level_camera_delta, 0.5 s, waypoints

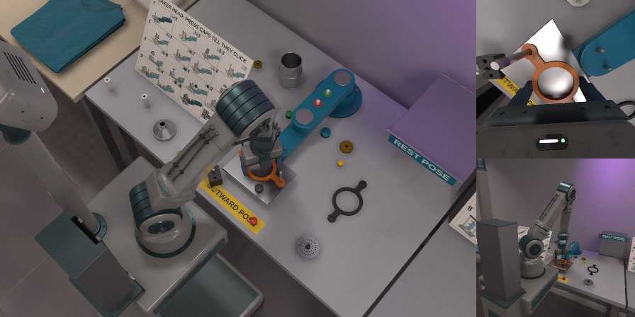R 31 1488 741, 0 100 0, 96 0 30, 91. Base. Camera 1555, -2 89 46, 100 3 0

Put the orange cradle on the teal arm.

R499505500500500499490 B500500500
